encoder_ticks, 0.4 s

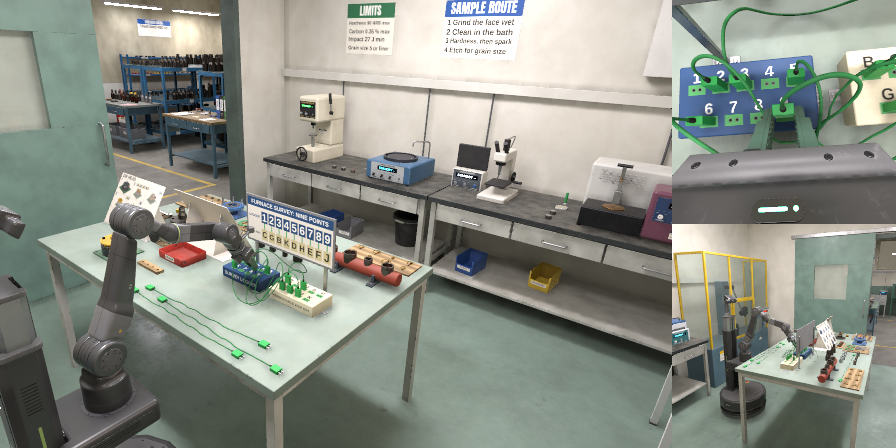R joints -8 30 75 -5 41 9, 698 7 107, 57 2 -82, 3 -100 0, 24. Torso joints 250. Base. Camera -378 -1280 948, 73 58 -36, 63 -77 4
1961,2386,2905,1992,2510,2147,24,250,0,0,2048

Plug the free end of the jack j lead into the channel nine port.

1961,2393,2916,1990,2493,2151,0,250,0,0,2048
